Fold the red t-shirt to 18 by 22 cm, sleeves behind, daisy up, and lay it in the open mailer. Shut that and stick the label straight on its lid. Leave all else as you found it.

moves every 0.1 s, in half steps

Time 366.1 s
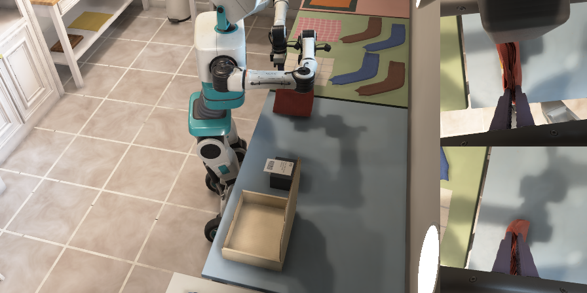C544 R583824680508600501480503402009e564760605 L552824685507599489480490403008e554750768

R498460502510492495500 L498460502506494496500
R498462506508492498500 L498462502504492496500
R499462508506490498500 L496464504504488498500
R499464510506488496500 L498466504504488498500
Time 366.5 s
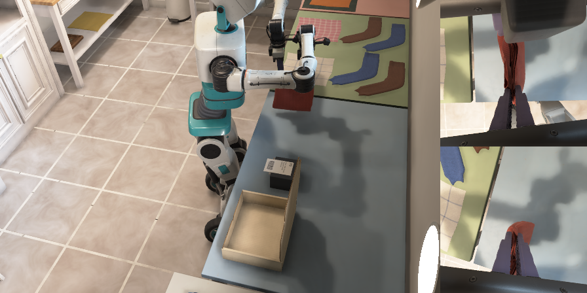C544 R583815681510599508487509401009e563757602 L552815686511599492486494401008e554744765

R499466514506488496500 L498466506504488498500
R497468516506488498500 L498468506502488498500
R497470520504488498500 L499470508502490498500
R499472520504490498500 L499472510502490500500
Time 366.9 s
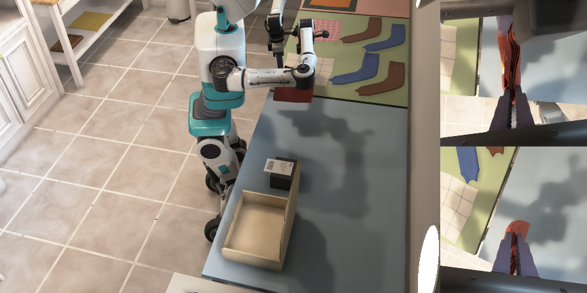C544 R582808684512599512496513401009e563754603 L551808687513599495494496400008e553739765

R499472520506490498500 L499472510504490500500
R499474522506490498500 L499474508504490498500
R499476522504492496500 L499476508502490498500
R499478520504492496500 L499478510502492498500
